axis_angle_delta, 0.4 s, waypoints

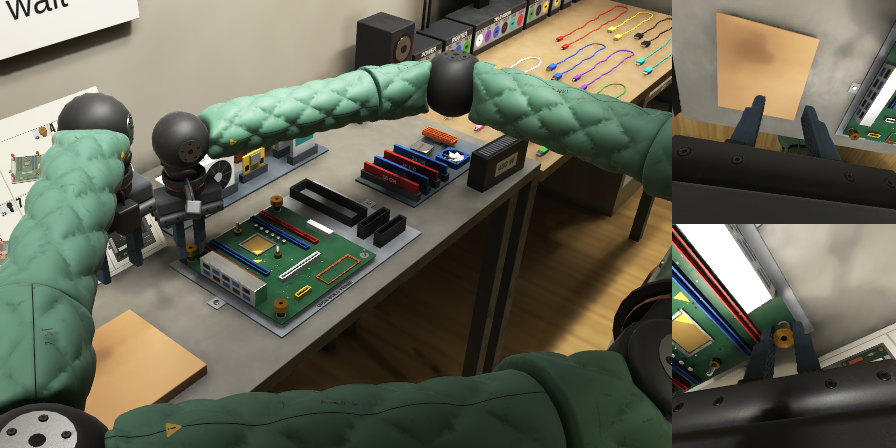R 851 127 39, 0 0 -100, 37 93 0, 21. L 758 337 174, 0 0 -100, -6 -100 1, 42. Camera 50 830 823, 48 -67 -57, -80 -60 3

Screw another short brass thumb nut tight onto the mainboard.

right position: -0.1 0.1 0.0; rotation: -0.01 0.01 -1.00 49.8; gripper: 0.0
left position: 0.0 0.0 0.0
